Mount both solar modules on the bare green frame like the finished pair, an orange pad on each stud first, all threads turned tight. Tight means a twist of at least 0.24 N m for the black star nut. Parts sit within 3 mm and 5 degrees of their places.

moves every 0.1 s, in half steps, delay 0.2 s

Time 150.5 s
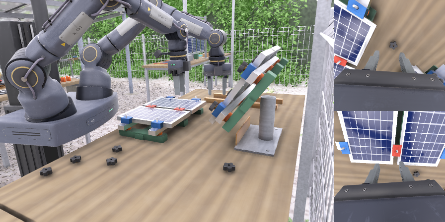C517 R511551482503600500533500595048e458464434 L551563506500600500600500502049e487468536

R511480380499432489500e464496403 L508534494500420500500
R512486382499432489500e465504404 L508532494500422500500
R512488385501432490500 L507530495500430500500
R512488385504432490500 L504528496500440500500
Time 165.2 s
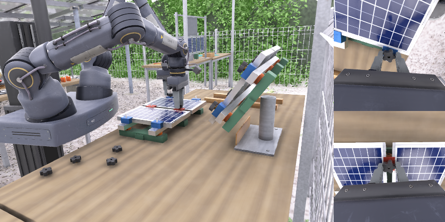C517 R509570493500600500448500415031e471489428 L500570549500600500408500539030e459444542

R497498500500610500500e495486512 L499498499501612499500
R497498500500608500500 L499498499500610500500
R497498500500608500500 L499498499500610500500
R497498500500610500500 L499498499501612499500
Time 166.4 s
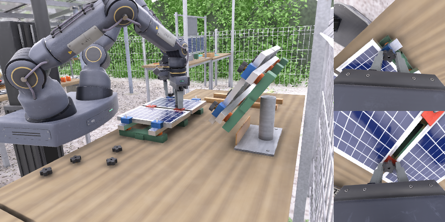C517 R509570493500600500478500597031e465475439 L501570549500600499595500531030e456447561

R499498499500608500500 L499498499501610499500
R499498499500608500500 L499498499501608499500
R499498499500608500500 L497498497501610499500
R497498500500608500500e490488526 L497498497501612499500
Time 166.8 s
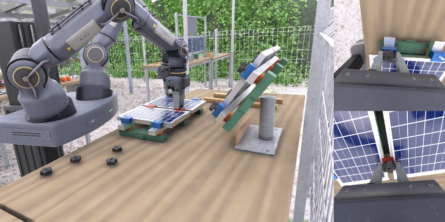C517 R509570493500600500565500576031e462472444 L501570549500600500581500441030e456449566

R496498499500600500500 L499498499501604499500
R497498500500562500500 L499498499501564499500
R497498500500520500500 L499498499501520499500
hold
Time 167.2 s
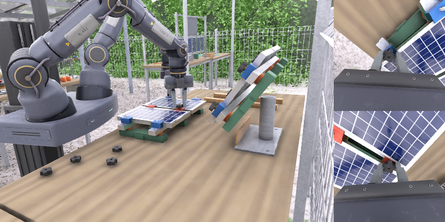C517 R509570493500600500599500514031e460468450 L501570548501600500520500402030e455450570

R497498500500500500500
hold
R497498500500498500512 L499498499500500500512
hold
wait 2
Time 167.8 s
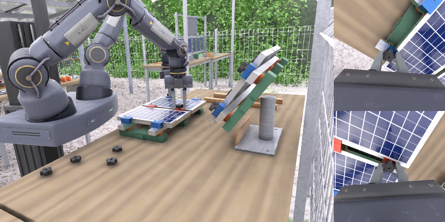C517 R509570493500600500600500496031e459468450 L501570548500600500502500400030e455451570

hold
hold
R497498497500492500500 L496498499500492500500
R496498496500452500500 L496498502500452500500
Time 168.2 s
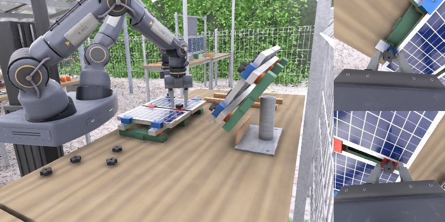C517 R509570493500600500600500496043e459468451 L501570548501600500502500400042e455451570

R494500497500408500500 L494498503500408500500
R494500497500388500500 L497498500500388500500
R497498497500382500500e518520465 L497498500500384500500
R500498497500384500500 L497498497500384500500
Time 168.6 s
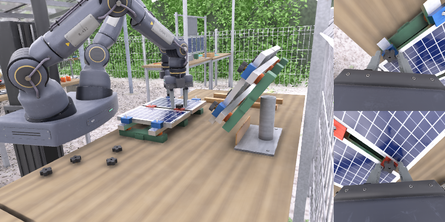C517 R509570493500600500595500531043e460469448 L501570549501600500536500407042e455450569

R500498497500384500500 L497498497500384500500
R497498500500386500500 L497498497500386500500
R497498500500382500500e514526472 L497498497499382499500
R499500499500382500500 L497498497499382499500
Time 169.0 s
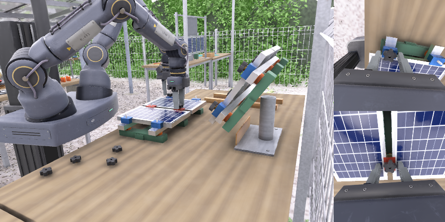C517 R509570493500600500536500593043e464473441 L500570549500600500595500468042e456448564

R500500497500384500500 L499498499500384500500
R500498500500386500500 L499498499499386501500
R497498500500384500500 L499498499499384501500
R497498500500386500500e513526479 L499498499500386500500
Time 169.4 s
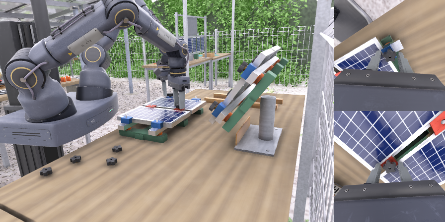C517 R509570493500600500451500587043e466478436 L500570549501600500585499553042e456446559

R499500499500386500500 L500498497500386500500
R499500499500384500500 L500500497500386500500
R497498500500384500500 L499498499500386500500
R497498500500384500500e508526485 L497498500499384499500
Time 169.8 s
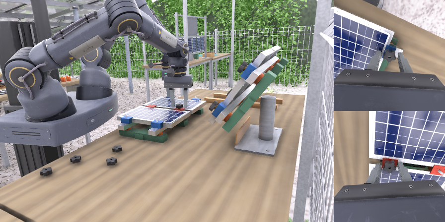C517 R510570493500600500402500518043e469483432 L501570548500600500512500599042e458445553

R497498500500382500500 L497498500499382499500
R496498499500386500500 L499498499500386500500
R497498500501394499460 L499498499500392500460
R497500500501432499460e505516491 L499498499500434500460
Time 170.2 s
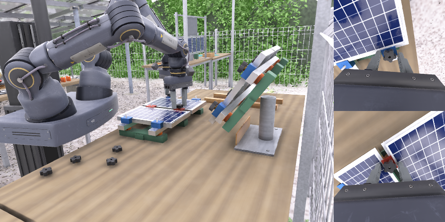C517 R509570493500600499424499435043e471488429 L501570549501600500431500573042e459444547

R497500497500476500460 L497498500500478500460
R497498497500498500463
R499498499 L497498500500500500500
R499498499500500500500
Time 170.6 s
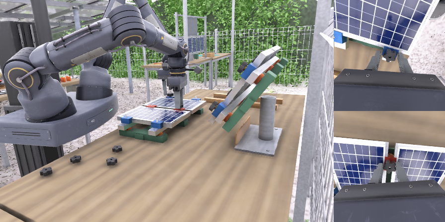C517 R509570493500600500466500406031e471490428 L501570549500600500404500529042e460444542

hold
L497500497500500500469
R499498499500508500500 L497500497500508500500
R499498499500550500500 L497500497500550500500
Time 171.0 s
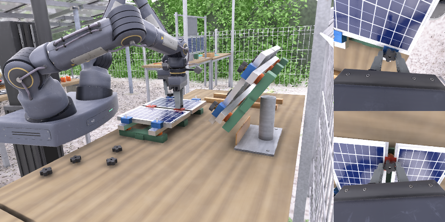C517 R509570493500600500466500406031e471490428 L501570549500600500404500529031e460444542

R499498499500594500500 L497500497500594500500
R499498499500614500500e495484509 L497500497500614500500
R499498499500616500500 L496500499501616499500
R497498497500614500500 L496500499501616499500
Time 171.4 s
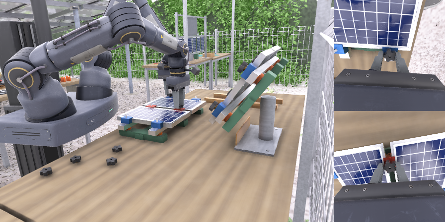C517 R509570493500600500435500424031e471488429 L501570549500600500421500561030e459444545

R497498497500614500500 L496500499500614500500
R497498497500618500500e494482513 L496500499501616501500
R497498497500616500500 L496500499503616500500
R497498497500616500500 L496500499503616500500
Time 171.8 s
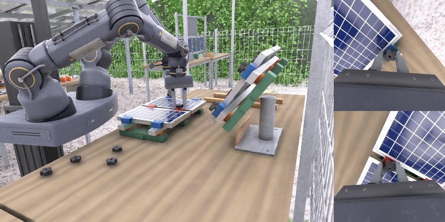C517 R509570493500600500400500502031e469483432 L501570548501600500496500600030e458445553

R497498497500616500500 L494500500501616499500
R497498497500618500500e491482519 L496500502500618500500
R496498499500618500500 L496498502503618500500
R496498499500616500500 L497498500503616500500
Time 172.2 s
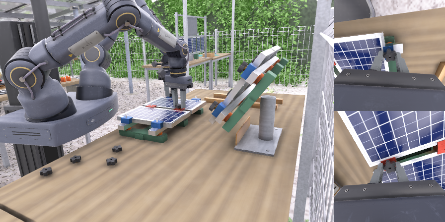C517 R509570493500600500437500578031e467478435 L501570548501600500574500567030e457446559

R496498499500616500500 L497500500503618500500
R496498499500616500500e490484523 L499500501501618499500
R496498499500616500500 L499500501501614499500
R496498499500616500500 L499498501501614499500
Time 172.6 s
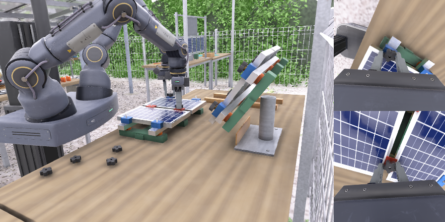C517 R509570493500600500510500600031e464474440 L500570549500600500600500495030e456448564

R496498499500614500500 L499498501501614499500
R497498500500614500500e487488529 L500498500501614499500
R497498500500610500500 L500498500501610499500
R497498500500566500500 L500498500501568499500
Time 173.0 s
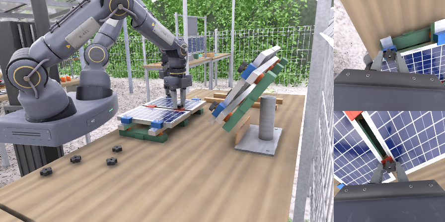C517 R509570493500600500588500548031e461470446 L500570549500600500552500415030e455450568

R497498500500524500500
hold
hold
R496498499500500500513 L499498499501500499512
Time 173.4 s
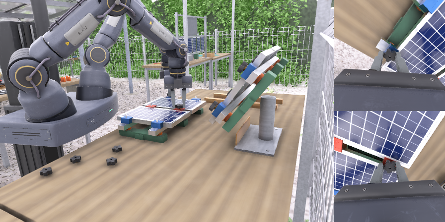C517 R509570493500600500600500496031e459468450 L501570549500600500501500400030e455451571

hold
hold
hold
hold
hold
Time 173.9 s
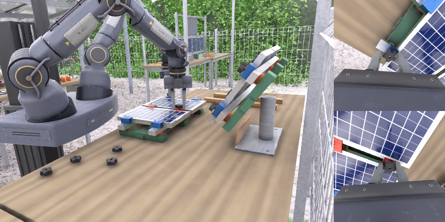C517 R509570493500600500600500496033e459468450 L501570549500600500501500400042e455451571

R500500497500492500500 L499500499500492500500
R500500497500452500500 L497500500500454500500
R499498499500412500500 L496498499500412500500
R497498497500394500500e518518468 L496496496500394500500
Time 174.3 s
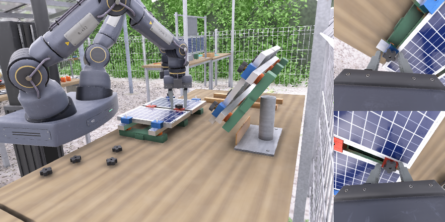C517 R509570493500600500600500497044e459468450 L501570549501600500502500400042e455451571

R498498496500392500500 L497498497500392500500
R500498497500390500500 L499498499499388499500
R499500499500392500500 L497498500499390499500
R497500500500390500500 L496498499500390500500
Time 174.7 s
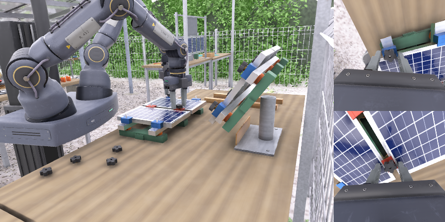C517 R509570493500600500581500559044e462471444 L500570549500600500563500422042e456449567

R497498497500390500500e514524472 L497498497500390500500
R499498499500388500500 L498498496500388500500
R499500499500390500500 L498498496500392500500
R499498501500388500500 L499498499499390499500
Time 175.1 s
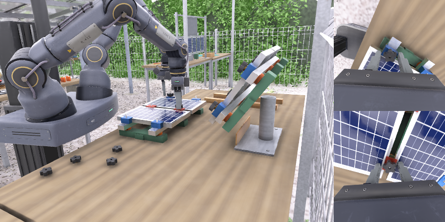C517 R509570493500600500511500599044e465475439 L500570549501600500600499495042e456447562

R499498499500390500500e513524479 L499498499499390499500
R497498500500390500500 L499498499499390501500
R499500499500390500500 L500500497499390501500
R497500500500390500500 L499500499500388500500
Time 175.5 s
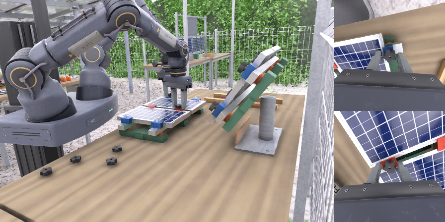C517 R509570493500600500434500575044e468480434 L501570549501600500571499570042e457446558

R497498500500392500500e509526484 L499498499500392500500e505496464
R497498500500388500500 L499498499500390500500
R499498499500388500500 L499498499500388500500
R497498500500390500500 L497498500499390499500
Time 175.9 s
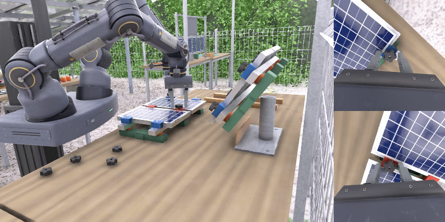C517 R509570493500600500400500491044e470484431 L501570548500600500485500599042e458445551

R497500500500390500500e508524488 L497498500499390499500
R497498500500390500500 L497498500500392500500
R496498499500390500500 L499498499500390500500
R496498499500392500500e505522488 L499498499500392500500
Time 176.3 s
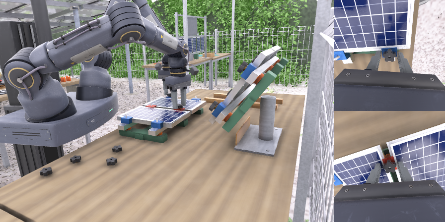C517 R509570493500600500441500420044e471489428 L501570549501600500416501555042e459444544

R496498499500398500460 L497498500500398500460
R499500499500436500460 L497498500500438500460
R499500499500478500460 L497498500500480500460
R497498500501498499463 L497498500500498500467
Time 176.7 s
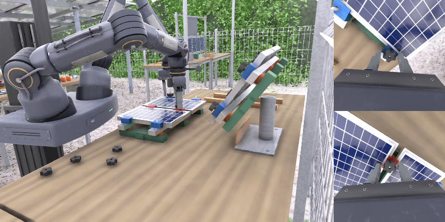C517 R509570493500600500518500402044e472493426 L501570549500600500403500476042e461445536

hold
R497498497500500500500
R497498497500508500500 L497498500500508500500
R497498497500546500500 L499500499500546500500
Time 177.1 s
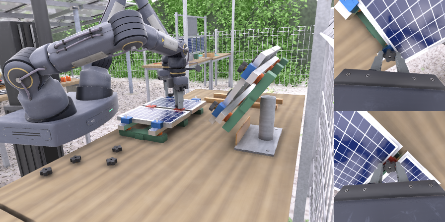C517 R509570493500600500528500404031e472493426 L501570549500600500406500467030e461445535

R499498499500588500500 L497500497500588500500
R499498499500608500500e496486507 L497500497500608500500
R499498499500612500500 L497500497500612500500
R499498499500612500500 L497500497500612500500
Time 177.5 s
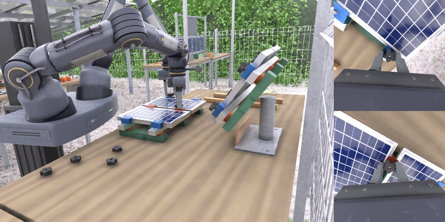C517 R509570493500600500505500400031e472491427 L501570549500600500401500490030e461444538

R499498499500612500500e495484509 L496500499501612499500
R497498497500612500500 L496500499501612499500
R497498497500610500500 L496498499500610500500
R497498497500612500500e493482510 L496498499500612500500
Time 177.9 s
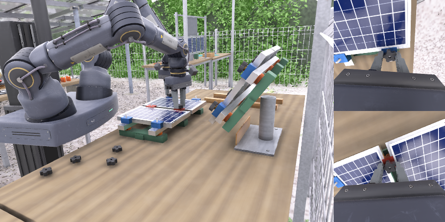C517 R509570493500600500421500438031e471488429 L501570548500600500434500575030e459444547

R497498497500610500500 L496498499501610501500
R497498497500610500500 L496498499503610500500
R497498497500610500500 L496498499501610499500
R497498497500610500500e492484515 L497498500500610500500
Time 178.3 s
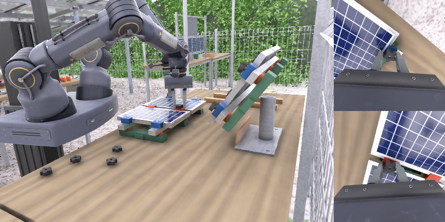C517 R509570493500600500401500517031e469483432 L501570548500600500512500599030e458445554

R497498497500612500500 L497498500503610500500
R497498497500608500500 L497498500501608499500
R496498499499610499500e491480519 L497498500501612499500
R496498499499610499500 L497498500501608499500
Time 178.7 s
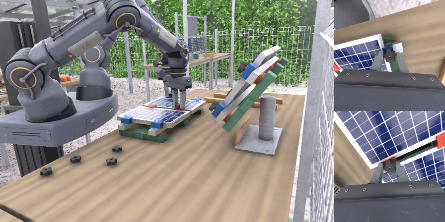C517 R509570493500600500446500584031e467479435 L500570549500600500581500558030e457447559

R496498499500612500500 L497498500501610499500
R496498499500610500500 L497498500501610499500
R496498499500608500500 L497498500501610499500
R496498499500612500500e489486525 L497498500501612499500
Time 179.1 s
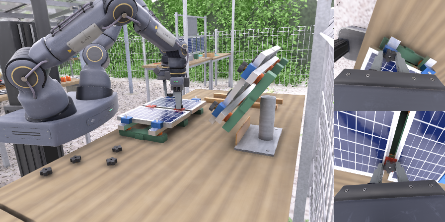C517 R509570493500600500517500599031e464474440 L500570549500600500599500488030e456448564

R496498499500612500500 L497498500501610499500
R496498499500612500500 L499498499501612499500
R497498497499602499500 L499498499501602499500
R497498497499564499500 L497498500501564499500
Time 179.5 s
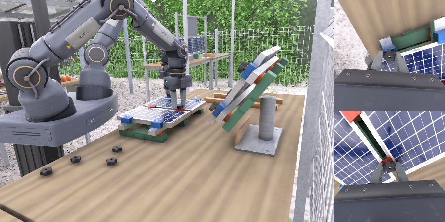C517 R509570493500600500590500544031e461470446 L501570549500600500549500413030e455450568

R497498497500524500500 L497498500501524499500
hold
hold
R497498497500498500512 L497498500501500501512
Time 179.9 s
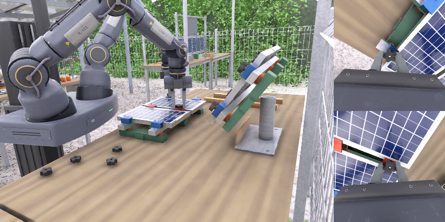C517 R509570493500600500600500496031e459468450 L501570549501600500502500400030e455451571

hold
hold
L497498500501498499500
hold
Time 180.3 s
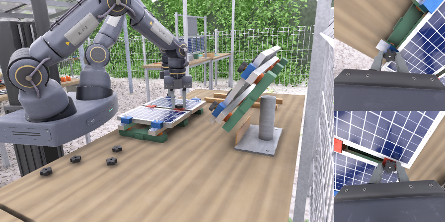C517 R509570493500600500600500496040e459468450 L501570549500600500501500400030e455451571

hold
R499498499500474500500 L497498497500476500500
R499498499500430500500e513514477 L497498497500430500500
R499500499500400500500 L497498497500400500500
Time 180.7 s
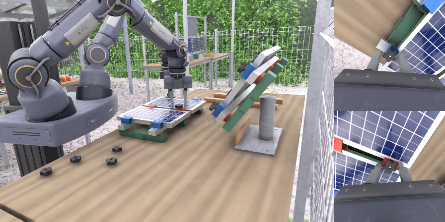C517 R509570493500600500600500497043e459468450 L501570549501600500502500400042e455451571

R497500497500392500500 L497498497499390499500
R499498499500390500500 L499498499499388499500
R499498499500388500500e517522469 L497498497500390500500
R499500499500390500500 L497498497500392500500
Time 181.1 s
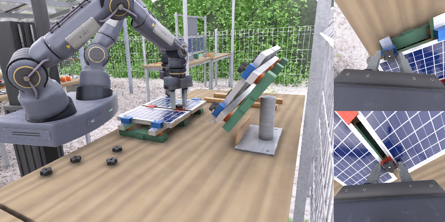C517 R509570493500600500581500558043e462471445 L501570549501600500562500422042e455449567

R497500497500390500500 L497498497500388500500
R499498499500392500500 L499498499500390500500
R499498499500392500500e513524477 L499498499499392499500
R499498499500388500500 L497500497499388499500
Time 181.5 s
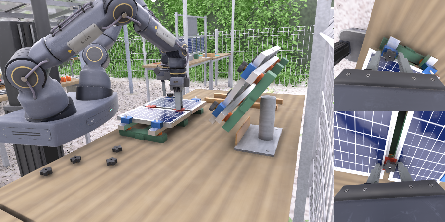C517 R509570493500600500520500598043e465475439 L500570549500600500599500484042e456448563

R499498499500388500500 L497498497499388501500
R499498501500388500500 L499498499499390501500
R497500500500388500500e512526481 L499498499500390500500
R497500500500390500500 L499498499500390500500
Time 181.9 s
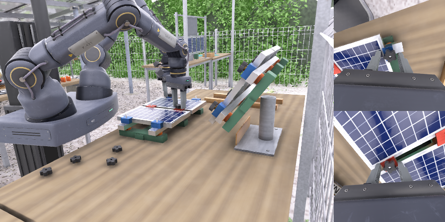C517 R509570493500600500434500575043e467479434 L500570548500600500571500570042e457446558

R499500499500390500500 L499498499500390500500
R497498500500390500500 L499498499500390500500
R497498500500392500500e508524485 L499498499499390499500
R497498500500392500500 L499500499499392499500
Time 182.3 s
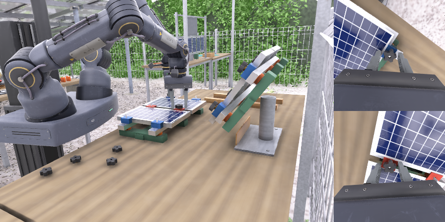C517 R510570493500600500400500500043e470484431 L501570549500600500495500600042e458445552

R499498499500388500500 L499500499500390500500
R497498500501388499500e507522490 L499498499500390500500
R496500499500388500500 L497498500500388500500
R496498499500392500500 L497498500500392500500
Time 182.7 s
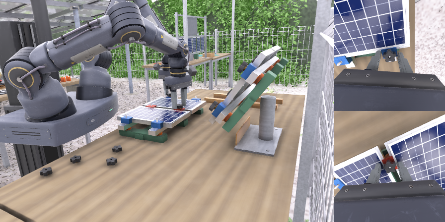C517 R510570493500600500432500426043e471489429 L501570548500600500423500564042e460444546

R497498500500392500500e505520491 L497498500500392500500
R496500499500414500460 L497498500499414499460
R497500497500458500460 L499498499499460499460
R499498499500490500460 L499498499500492500460
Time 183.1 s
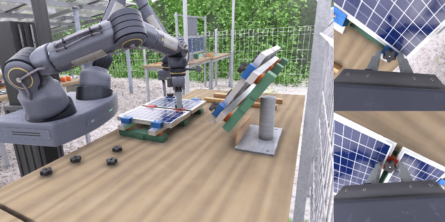C517 R509570493500600500499500400043e472493427 L501570549500600500400500495042e461444537

hold
L497498500500500500465
R496498499501500499469
hold
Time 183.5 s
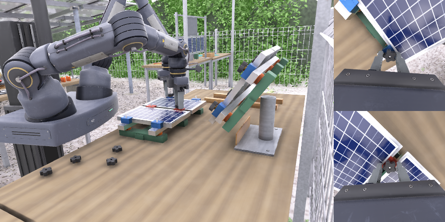C517 R509570493500600500528500404031e472494426 L501570549500600500406500467031e461445536

R496498499500500500500
R499498499500528500500 L499498499500528500500
R499498499500574500500 L499498499501574499500
R499498499500606500500e496488507 L497498497501604499500
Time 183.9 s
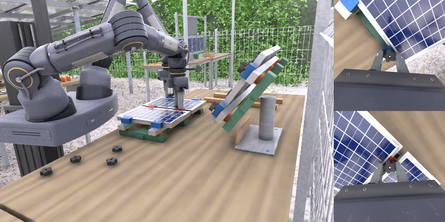C517 R509570493500600500528500404031e472494426 L501570549500600500406500467030e461444536

R499498499500614500500 L497498497501610499500
R499498499500616500500 L497498497501612499500
R499498499500616500500e495482509 L497498497501614499500
R499498499500618500500 L497498497500614500500
